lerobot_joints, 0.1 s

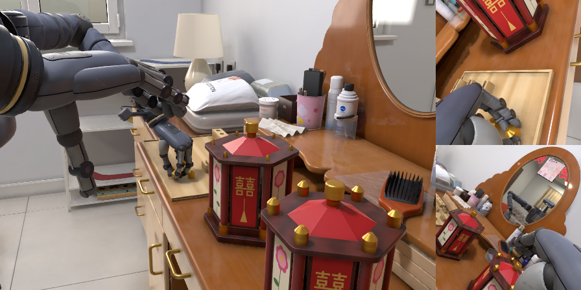R joints 77 109 -70 123 146 -42 -54, 401 -330 322, 33 37 -86, 58 64 50, 96, tips 15 -12 123, 21 106 124, 4 106 125, -13 107 122, -28 104 102. L joints 90 78 -123 121 51 -27 31, 432 294 26, 0 0 -100, -86 52 0, 10, tips 14 -32 124, 24 -56 126, 6 -58 126, -10 -40 65, -21 -40 58. Torso joints 650. Base. Camera 464 -749 462, 7 94 -32, 100 -7 1
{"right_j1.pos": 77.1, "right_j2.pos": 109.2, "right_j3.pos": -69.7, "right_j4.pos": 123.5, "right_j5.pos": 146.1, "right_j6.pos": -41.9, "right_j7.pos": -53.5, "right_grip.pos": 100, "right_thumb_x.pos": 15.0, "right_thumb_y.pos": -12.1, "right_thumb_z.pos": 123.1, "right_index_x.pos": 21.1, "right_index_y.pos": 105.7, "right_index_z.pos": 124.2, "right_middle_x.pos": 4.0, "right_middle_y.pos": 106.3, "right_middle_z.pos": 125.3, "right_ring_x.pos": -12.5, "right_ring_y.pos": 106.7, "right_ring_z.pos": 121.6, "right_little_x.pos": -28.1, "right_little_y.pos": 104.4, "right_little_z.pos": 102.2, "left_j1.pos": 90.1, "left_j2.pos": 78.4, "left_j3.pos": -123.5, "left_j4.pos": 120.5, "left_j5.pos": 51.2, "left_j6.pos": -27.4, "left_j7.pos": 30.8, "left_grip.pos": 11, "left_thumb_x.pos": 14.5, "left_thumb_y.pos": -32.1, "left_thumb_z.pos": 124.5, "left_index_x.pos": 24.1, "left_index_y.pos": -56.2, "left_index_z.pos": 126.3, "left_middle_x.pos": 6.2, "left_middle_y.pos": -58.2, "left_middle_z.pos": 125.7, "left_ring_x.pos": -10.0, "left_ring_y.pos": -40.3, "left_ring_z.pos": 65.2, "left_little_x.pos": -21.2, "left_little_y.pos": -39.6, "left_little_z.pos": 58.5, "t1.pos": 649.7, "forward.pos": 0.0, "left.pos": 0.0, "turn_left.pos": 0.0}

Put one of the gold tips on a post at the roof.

{"right_j1.pos": 77.1, "right_j2.pos": 109.2, "right_j3.pos": -69.8, "right_j4.pos": 123.5, "right_j5.pos": 146.1, "right_j6.pos": -42.0, "right_j7.pos": -53.6, "right_grip.pos": 100, "right_thumb_x.pos": 14.9, "right_thumb_y.pos": -12.0, "right_thumb_z.pos": 123.1, "right_index_x.pos": 21.1, "right_index_y.pos": 105.6, "right_index_z.pos": 124.2, "right_middle_x.pos": 3.9, "right_middle_y.pos": 106.3, "right_middle_z.pos": 125.3, "right_ring_x.pos": -12.6, "right_ring_y.pos": 106.7, "right_ring_z.pos": 121.6, "right_little_x.pos": -28.2, "right_little_y.pos": 104.3, "right_little_z.pos": 102.2, "left_j1.pos": 94.5, "left_j2.pos": 80.0, "left_j3.pos": -121.6, "left_j4.pos": 122.9, "left_j5.pos": 58.6, "left_j6.pos": -32.0, "left_j7.pos": 25.8, "left_grip.pos": 0, "left_thumb_x.pos": 15.6, "left_thumb_y.pos": -44.3, "left_thumb_z.pos": 121.4, "left_index_x.pos": 22.7, "left_index_y.pos": -49.0, "left_index_z.pos": 124.2, "left_middle_x.pos": 5.7, "left_middle_y.pos": -54.2, "left_middle_z.pos": 123.7, "left_ring_x.pos": -10.0, "left_ring_y.pos": -40.3, "left_ring_z.pos": 62.3, "left_little_x.pos": -21.0, "left_little_y.pos": -39.5, "left_little_z.pos": 56.1, "t1.pos": 649.7, "forward.pos": 0.0, "left.pos": 0.0, "turn_left.pos": 0.0}
